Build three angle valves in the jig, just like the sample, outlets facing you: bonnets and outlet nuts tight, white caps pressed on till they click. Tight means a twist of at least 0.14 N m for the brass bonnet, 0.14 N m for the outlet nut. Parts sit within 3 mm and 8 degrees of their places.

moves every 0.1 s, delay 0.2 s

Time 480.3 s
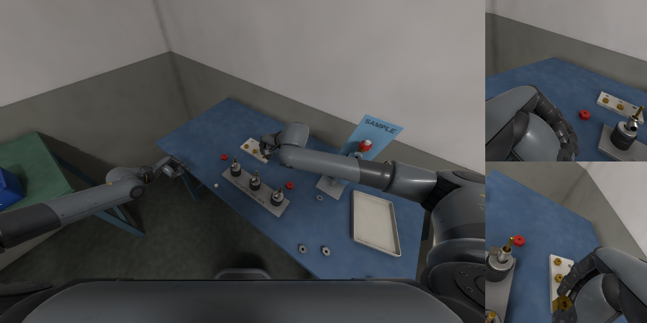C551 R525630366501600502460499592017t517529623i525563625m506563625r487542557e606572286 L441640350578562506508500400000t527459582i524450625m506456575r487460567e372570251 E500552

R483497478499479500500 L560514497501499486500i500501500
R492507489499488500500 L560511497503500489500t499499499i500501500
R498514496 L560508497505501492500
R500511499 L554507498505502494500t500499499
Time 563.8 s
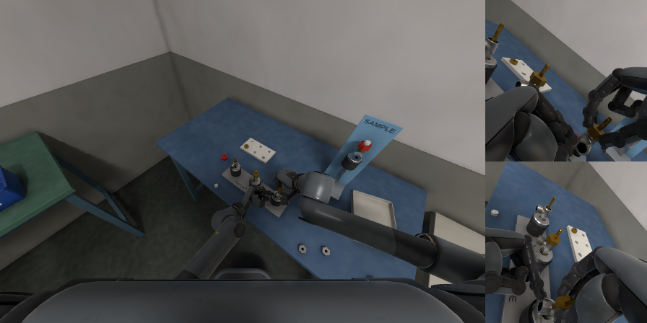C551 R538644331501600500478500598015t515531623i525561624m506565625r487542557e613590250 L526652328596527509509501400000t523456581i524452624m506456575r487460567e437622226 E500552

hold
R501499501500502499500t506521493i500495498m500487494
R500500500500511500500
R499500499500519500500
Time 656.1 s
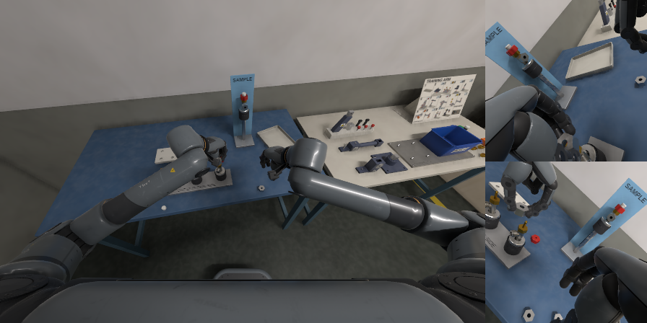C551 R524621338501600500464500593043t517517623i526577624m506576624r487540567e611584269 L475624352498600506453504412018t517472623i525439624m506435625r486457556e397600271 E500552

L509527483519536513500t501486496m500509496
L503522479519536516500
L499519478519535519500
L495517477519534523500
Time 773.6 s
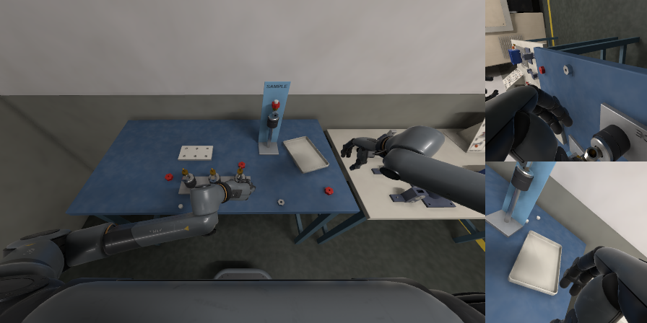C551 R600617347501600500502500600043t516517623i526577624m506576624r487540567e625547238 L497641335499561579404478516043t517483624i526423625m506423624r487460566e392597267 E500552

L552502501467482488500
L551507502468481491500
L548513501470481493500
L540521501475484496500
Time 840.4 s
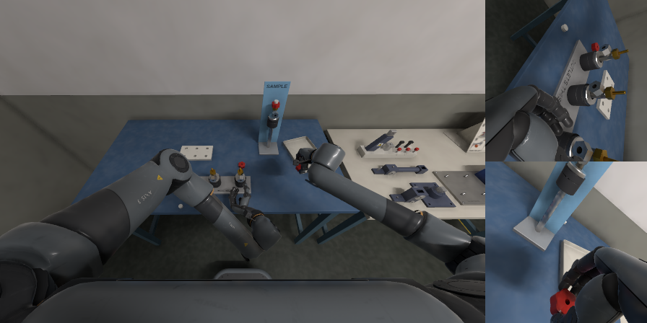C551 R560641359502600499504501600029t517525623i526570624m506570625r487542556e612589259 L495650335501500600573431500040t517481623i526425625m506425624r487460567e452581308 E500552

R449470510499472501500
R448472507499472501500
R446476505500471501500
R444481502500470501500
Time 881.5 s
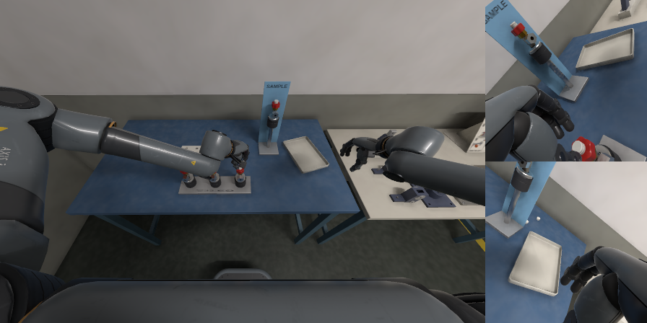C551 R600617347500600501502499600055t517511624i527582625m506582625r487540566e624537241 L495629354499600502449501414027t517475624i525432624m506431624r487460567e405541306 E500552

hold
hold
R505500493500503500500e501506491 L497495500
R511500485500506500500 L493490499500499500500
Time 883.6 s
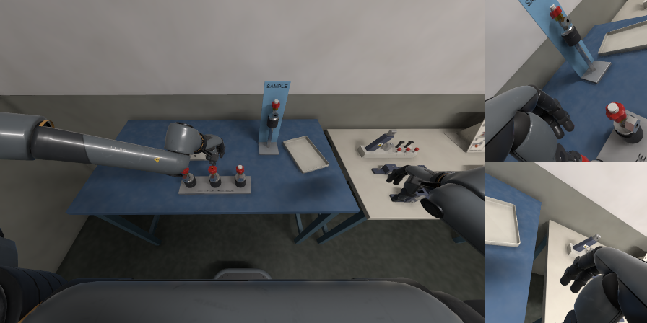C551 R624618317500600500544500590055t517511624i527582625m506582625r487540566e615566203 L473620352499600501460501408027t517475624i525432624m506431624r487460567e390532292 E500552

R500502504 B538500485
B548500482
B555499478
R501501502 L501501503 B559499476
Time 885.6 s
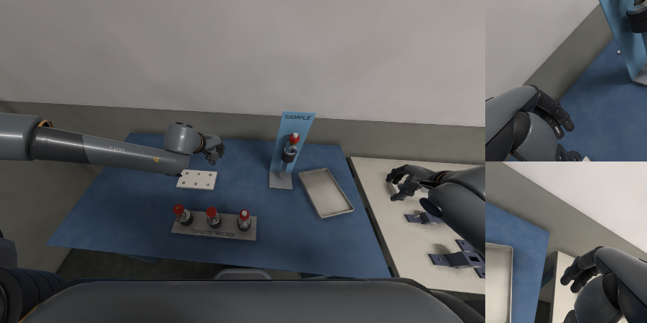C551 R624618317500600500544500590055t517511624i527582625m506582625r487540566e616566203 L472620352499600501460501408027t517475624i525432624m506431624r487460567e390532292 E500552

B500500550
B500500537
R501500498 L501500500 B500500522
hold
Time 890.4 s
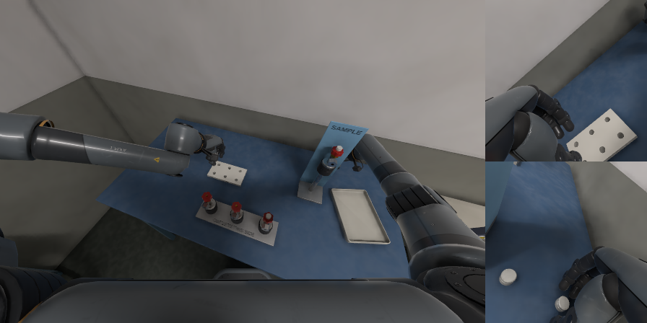C551 R609669377500600500429501571035t517521624i526572625m506572625r487540567e596587287 L473620352500600501460501408027t517475624i525432624m506431624r487460567e390533293 E500552

R501500500t500506500i499495500m500494500
Rt500506500i499495500m500494500
Rt500505500i499495500m500494500
Rt500505500i499494500m500494500
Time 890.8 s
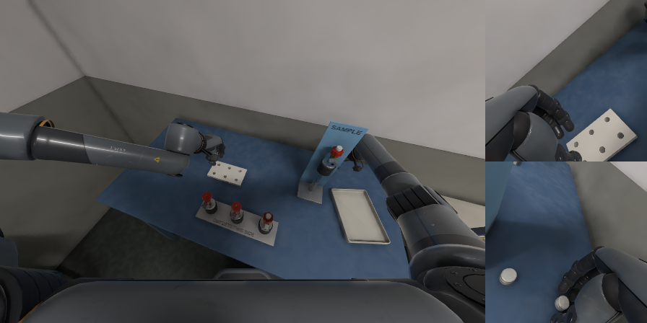C551 R609668376500600499429501571026t517525624i525568625m506567625r487540567e596588286 L473620352499600501460501408027t517475624i525432624m506431624r487460567e390533292 E500552

Rt500506500i499494500m500494500
Rt500506500i499494500m500495500
Rt500504500i500495500
Rt501505498i500498499m500498499r500500499
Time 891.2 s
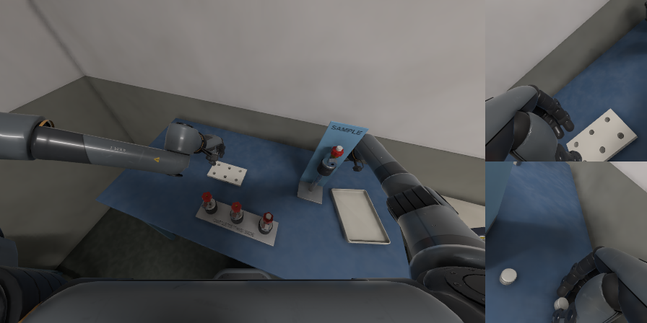C551 R609668376500600500429501571014t517530624i525561625m506560625r487540567e596588286 L473620352500600501460501408027t517475624i525432624m506431624r487460567e390533292 E500552

R500501500t501509497i500497498m500497498r500500497
R500496500t501511496i500496498m500496497 L492500500500499500500
R500487500t501511497i500494498m500495498r500500497 L480499499500497500500
R502482490500499500500r500500497 L466499497500495500500
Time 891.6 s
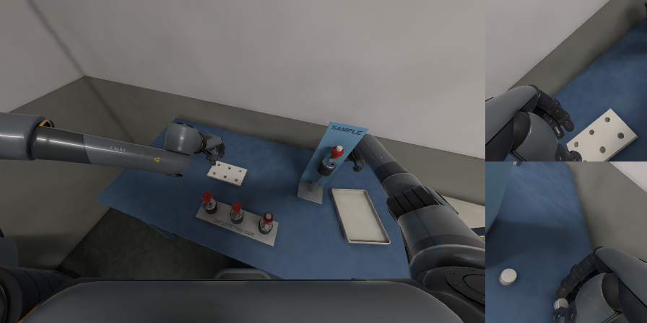C551 R609668376500600500429501571011t517531624i525560625m506558625r487540566e596588286 L473620352500600501460501408027t517475624i525432624m506431624r487460567e390533292 E500552

R504483474500496500500r500500497 L454498495500493500500
R507487457500493500500e533497455 L445498494500492500500
R510491446501491501500r500500497e533492449 L441498494500492500500
R511495439500490501500 L438497495500491500500
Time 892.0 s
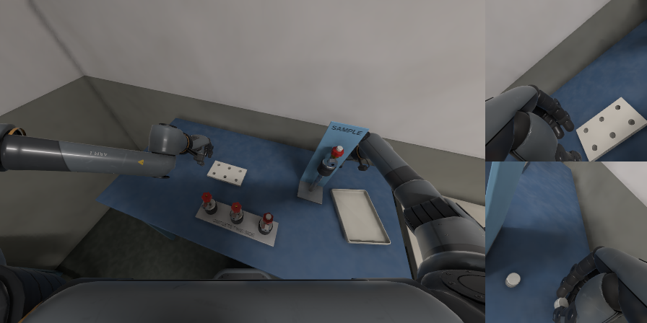C551 R610663371501600499427501569010t517533624i525560625m506558625r487540562e604588276 L459620351499600501467501406027t517475624i525432624m506431624r487460567e383532282 E500552

R512496438500489501500 L437498496500490501500
R511496438500489501500r500501498 L437498496500490501500
R510496438499489500500 L437498496499491500500
R505495438499489500500 L441498496499492500500
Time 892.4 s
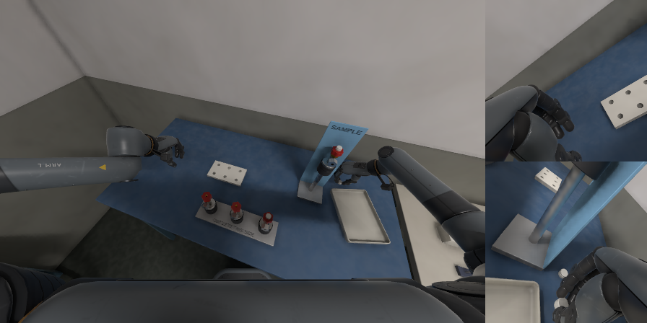C551 R614660347501600500418501557010t517532624i525560625m506558625r487540559e616583254 L432619349499600501480501402027t517475624i525432624m506431624r487460567e374530264 E500552

R496493438499488501500r500501499e510471459 L449498496500492501500
R481490445499487501500e508467466 L459499497500493501500
R465487457499487501500e505469473 L471499498500496500500
R451486472499489501500 L482500500500498500500
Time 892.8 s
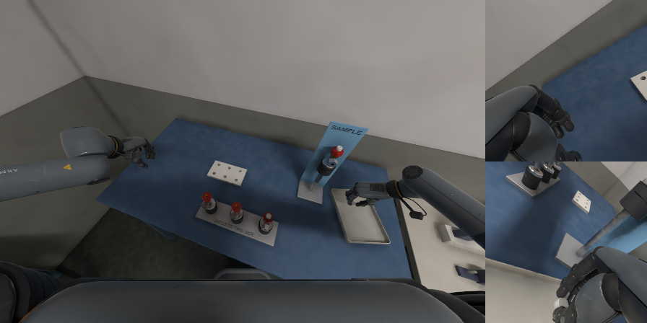C551 R615657319502600500409501542010t517532624i525560625m506558625r487541558e622572233 L406618348499600501493501400027t517475624i525432624m506431624r487460567e373529249 E500552

R442485486499491500500
R439485497500492500500
R439485504500494501500
R440486510500495501500
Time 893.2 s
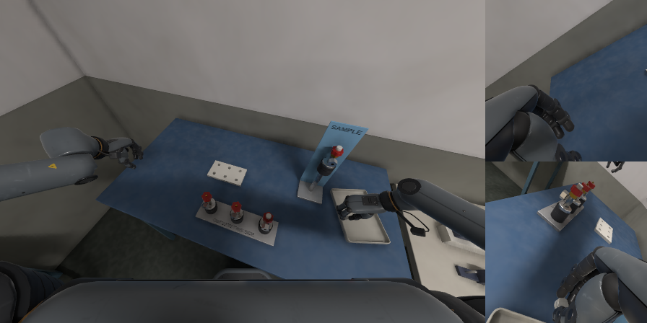C551 R595651306502600500404502526010t517532624i525560625m506558625r487542557e624561225 L398617347499600501497501400027t517475624i525432624m506431624r487460567e373528246 E500552

R440486513500495501500 L500499500
R440486516500496501500
R440487518500497500500
R440487519500497500500
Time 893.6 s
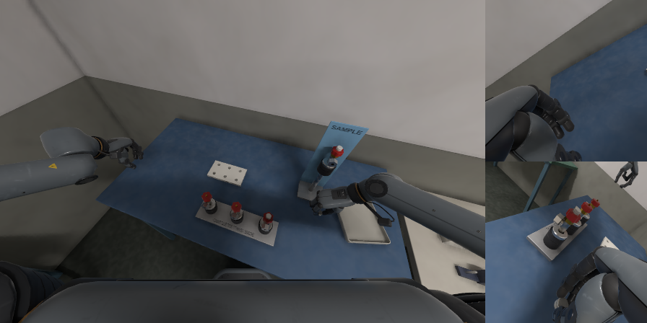C551 R568646310502600500402502518010t517532624i525560625m506558625r487542557e624563233 L398617347499600501497501400027t517475624i525432624m506431624r487460567e372528246 E500552

R441487519501497501500
R441487518501497501500
R441487518500497501500
R440486518500496501500
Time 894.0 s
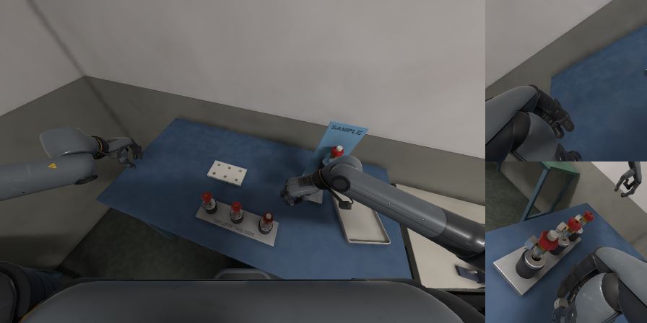C551 R542640318503600499401503513010t517532624i525560625m506558625r487542557e619578249 L397617347499600501497501400027t517475624i525432624m506431624r487460567e372528246 E500552

R440486517500496500500
R440487515501496500500
R440487514501495501500
R440486512500493501500
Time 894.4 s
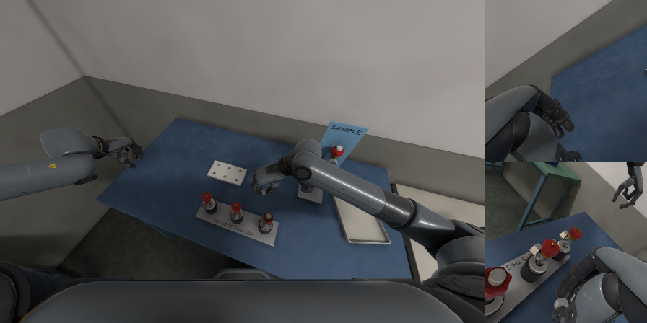C551 R516635326503600499400503508010t517532624i525560625m506558625r487542557e606591270 L397617347499600501497501400027t517475624i525432624m506431624r487460567e372528246 E500552

R439486509500492501500
R440487501501489500500
R443487490501485500500
R452492480500483501500
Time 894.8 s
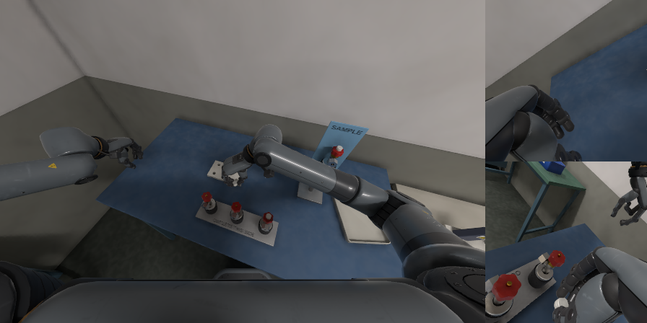C551 R489629332503600499400503498010t517532624i525560625m506558625r487542557e586594289 L397617347499600501497501400027t517475624i525432624m506431624r487460567e372528246 E500552

R464499475500482501500
R479508480500487501500
R492516491500494501500
R499515498
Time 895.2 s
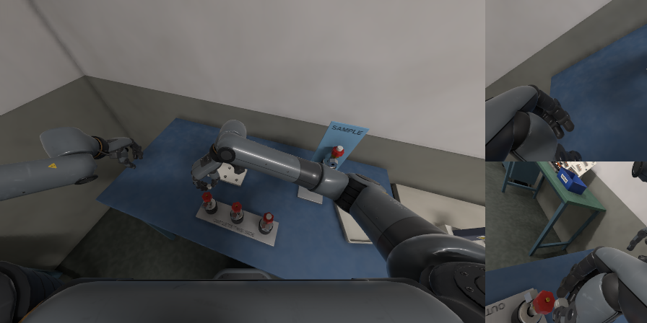C551 R468626325504600500404504473010t517532624i525560625m506558625r487542557e568592299 L398617347499600501497501400027t517475624i525432624m506431624r487460567e373528246 E500552

R501507500
hold
R500500500
hold
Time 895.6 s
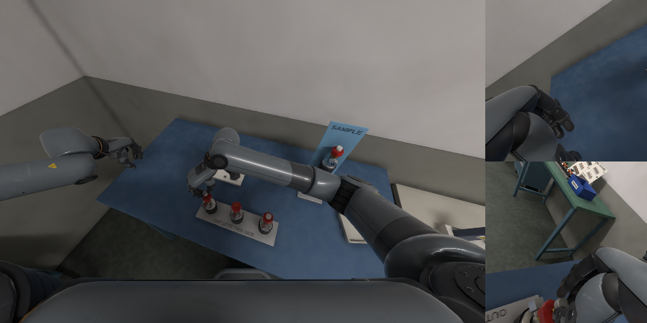C551 R465631323503600500405503467010t517532624i525560625m506558625r487542557e566594298 L397617347499600501497501400027t517475624i525432624m506431624r487460567e372528246 E500552

R500502501
R500505502
R500507502
R500507501
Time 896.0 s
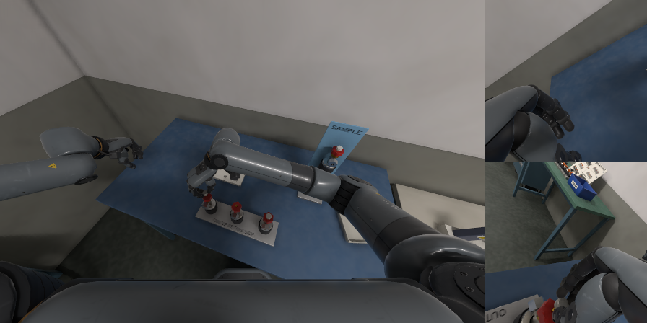C551 R465632323503600500405503468010t517532624i525560625m506558625r487542557e566594298 L398617347499600501497501400027t517475624i525432624m506431624r487460567e373528246 E500552

R500507500
R500508499
R500507499
hold
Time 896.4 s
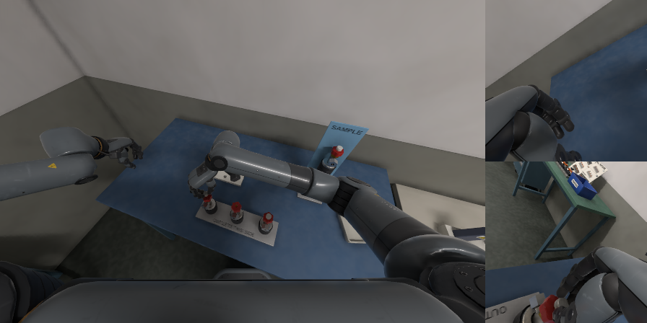C551 R465635324503600500405503468010t517532624i525560625m506558625r487542557e566595298 L397617347499600501497501400027t517475624i525432624m506431624r487460567e372528246 E500552

hold
Rt500507499i500496499m500497499r500501499
Rt500502500i500499500m500499500r500501500
R500500500t500499500i500501500m500501500r500499500
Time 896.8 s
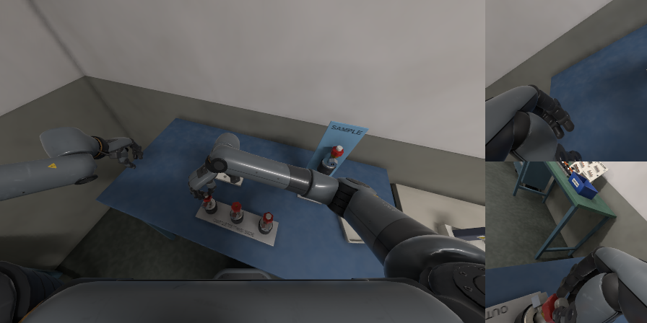C551 R465636324503600500405503468010t517532624i525560625m506557625r487542557e566595297 L397617347499600501497501400027t517475624i525432624m506431624r487460567e372528246 E500552

R501499500i500502500m500502500r500499501
R501495501t500498500i500502500m500502500
R499491500t500498500i500503500m500503500
R495491498t500495500i500505500m500507500r500500502
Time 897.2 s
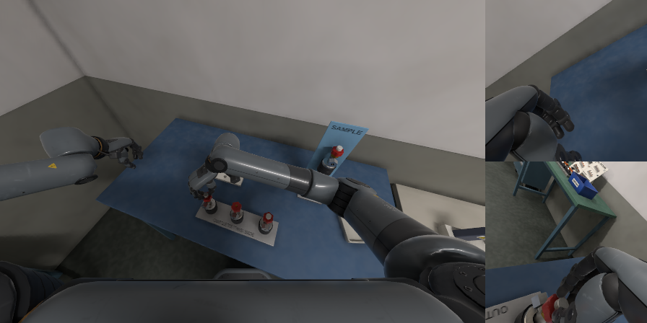C551 R465636324503600500405503468013t517531624i525561625m506559625r487542557e566595297 L397617347499600501497501400027t517475624i525432624m506431624r487460567e372528246 E500552

R491494496t500497500r500499505
R488498496r500499505
R489500497r500499506
R493500498r500499505
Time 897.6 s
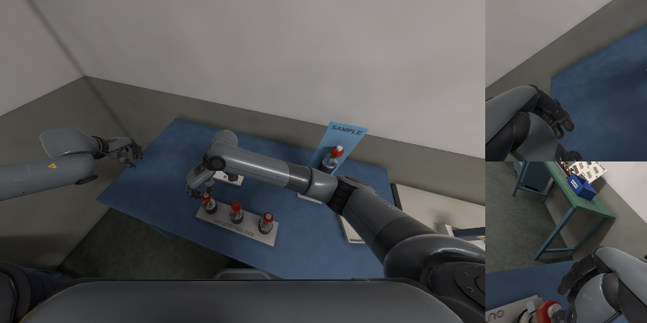C551 R463633323503600500405503468022t517527624i525566625m506565625r487541559e564594298 L397617347499600501497501400027t517475624i525432624m506431624r487460567e372528246 E500552

hold
hold
hold
hold
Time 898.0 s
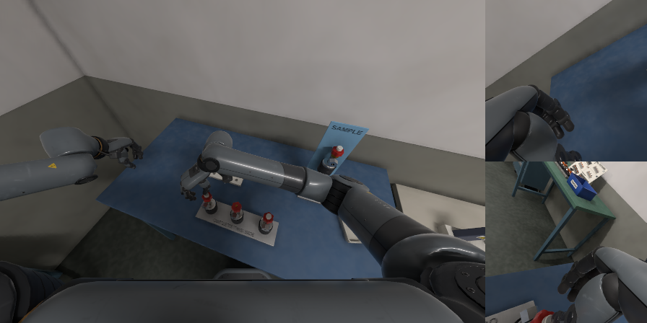C551 R460633322503600500405503468024t516527624i525567625m506566625r487540566e562594299 L398617347499600501497501400027t517475624i525432624m506431624r487460567e373528246 E500552

R501502500
R501503500
R501504500
R501504500
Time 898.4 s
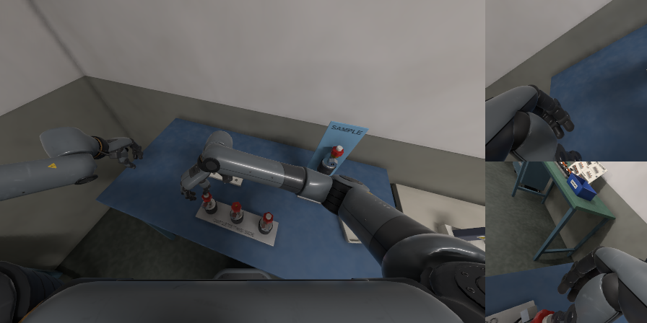C551 R460633322503600500405503468024t516527624i525567625m506566625r487540566e562594299 L397617347499600501497501400027t517475624i525432624m506431624r487460567e372528246 E500552

Rt500501500
hold
R500504501
Rt500500499
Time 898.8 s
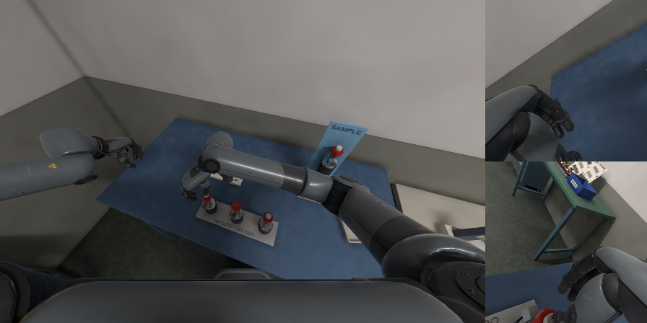C551 R460634322503600500405503468023t517527624i525567625m506566625r487540566e562594299 L397617347499600501497501400027t517475624i525432624m506431624r487460567e372528246 E500552

hold
hold
R500505500t500499500
R500506500
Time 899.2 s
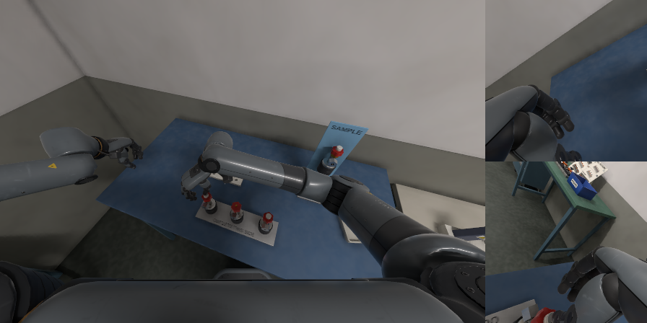C551 R460634322503600500405503468022t517528623i525567625m506566625r487540566e562594299 L397617347499600501497501400027t517475624i525432624m506431624r487460567e372528246 E500552

R500507500t500499501
R500508500
R501509500
R501510500
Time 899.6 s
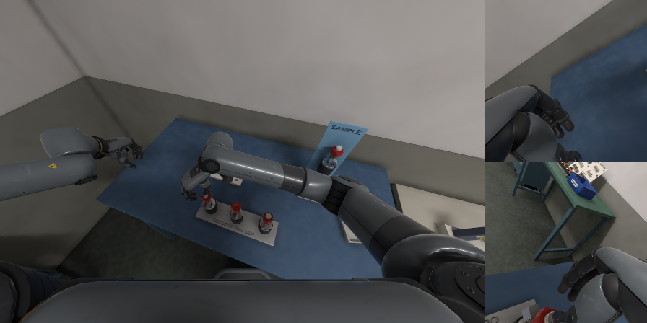C551 R460634323503600500405503468023t517528623i525567625m506566625r487540566e561594299 L397617347499600501497501400027t517475624i525432624m506431624r487460567e372528247 E500552

R501511500
R501512500
Rt500498501
hold
R501509501
R501504501t499497502
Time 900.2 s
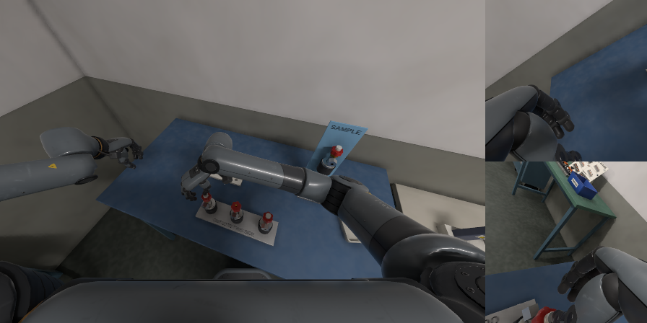C551 R460634323504600501405504468022t517528623i525567625m506566625r487540566e561594299 L397617347499600501497501400027t517475624i525432624m506431624r487460567e372528247 E500552

R501500501
R500497500
R500497499
R501499499t500501500
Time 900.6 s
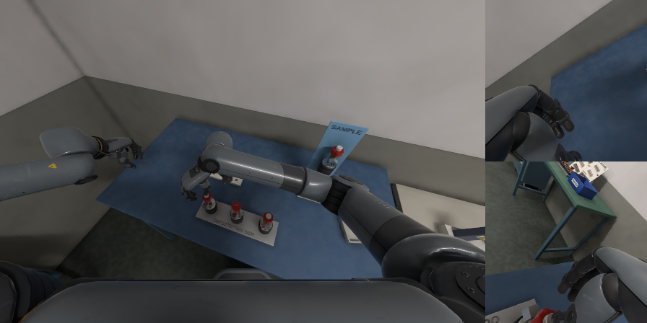C551 R460634322504600500405504468024t517526624i525567625m506566625r487540566e562594299 L398617347499600501497501400027t517475624i525432624m506431624r487460567e373528246 E500552

R501503500t500502499
R500505500
hold
hold
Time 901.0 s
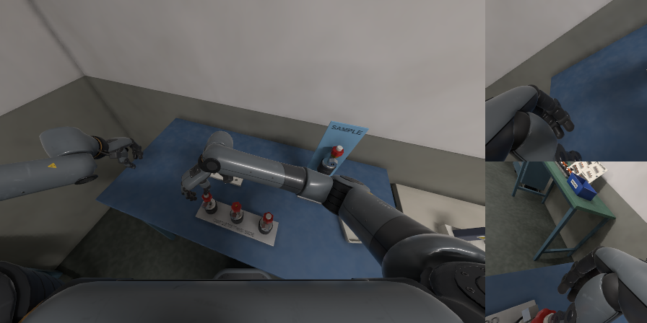C551 R460634322503600500405503468024t516526625i525567625m506566625r487540566e562594299 L397617347499600501497501400027t517475624i525432624m506431624r487460567e372528246 E500552

R500500500t500500499
R500497500
R499497501
hold
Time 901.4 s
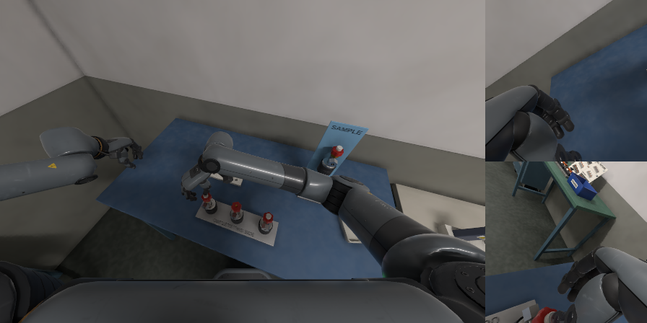C551 R460634322503600500405503468023t517527624i525567625m506566625r487540566e562594299 L397617347499600501497501400027t517475624i525432624m506431624r487460567e372528246 E500552

R500501500
R500504500
R500506500
R500505500
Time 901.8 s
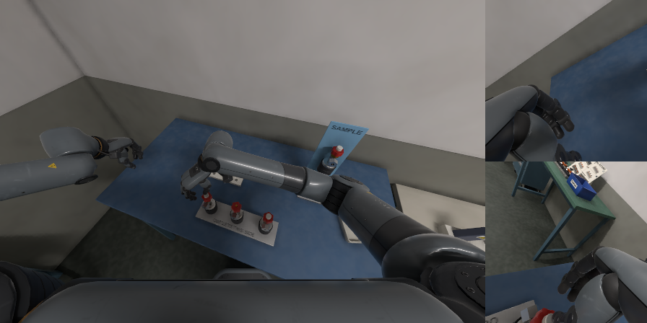C551 R460633322503600500405503468023t517527623i525567625m506566625r487540566e562594299 L398617347499600501497501400027t517475624i525432624m506431624r487460567e372528246 E500552

R500506500t500500501
R500507500
R500509500
R500510500
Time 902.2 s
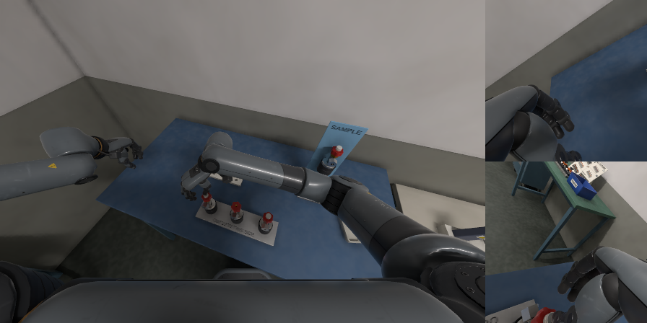C551 R460634323503600500405503468023t517528623i525567625m506566625r487540566e561594299 L397617347499600501497501400027t517475624i525432624m506431624r487460567e372528247 E500552

R501511500
R501512500
Rt500498501
R501511501
R501508501
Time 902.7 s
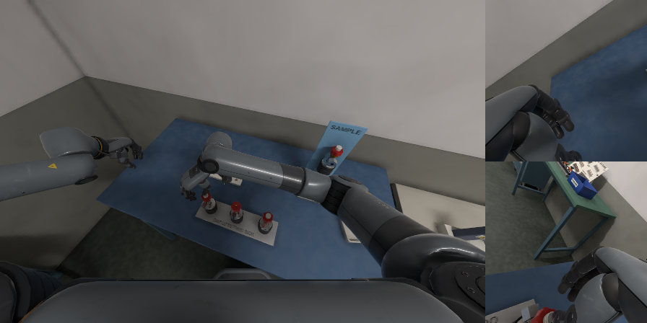C551 R459634323504600501405504468022t517528623i525567625m506566625r487540566e561594300 L397617347499600501497501400027t517475624i525432624m506431624r487460567e372528247 E500552

R501503500t500498501
R501499500
R500496500
hold
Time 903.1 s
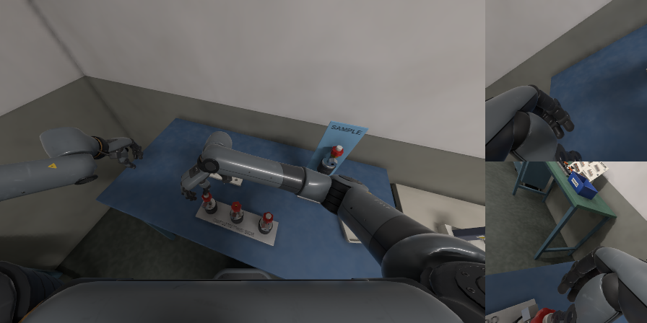C551 R460634322504600500405504468023t517527624i525567625m506566625r487540566e561594299 L397617347499600501497501400027t517475624i525432624m506431624r487460567e372528246 E500552

R500500499500501501500t500501500
R501504500
R501505500
Rt500501499
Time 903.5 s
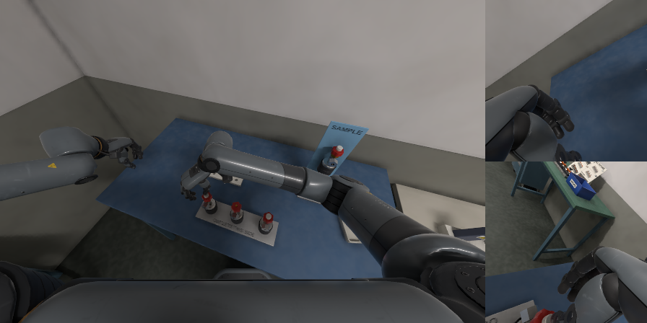C551 R460633322503600500405503468024t517526624i525567625m506566625r487540566e562594299 L398617347499600501497501400027t517475624i525432624m506431624r487460567e372528246 E500552

R500503500
hold
hold
R500500500
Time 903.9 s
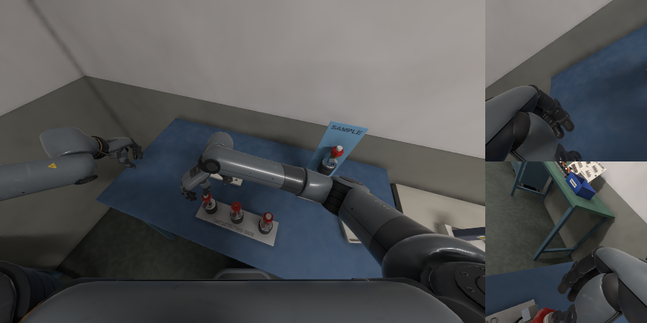C551 R460634322503600500405503468022t517528623i525567625m506566625r487540566e562595299 L397617347499600501497501400027t517475624i525432624m506431624r487460567e372528246 E500552

R502497500t499499500
R506497501
R511499502500500501500
R513503502
R512507502500500501500
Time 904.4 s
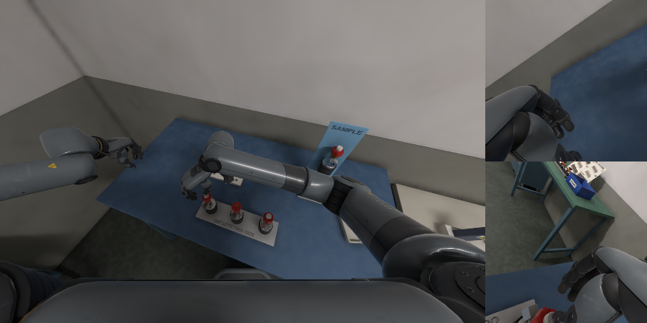C551 R461633322503600500405503469023t517527623i525567625m506566625r487540566e563594298 L398617347499600501497501400027t517475624i525432624m506431624r487460567e373528246 E500552

R507509502
R502508501
R500505500
hold
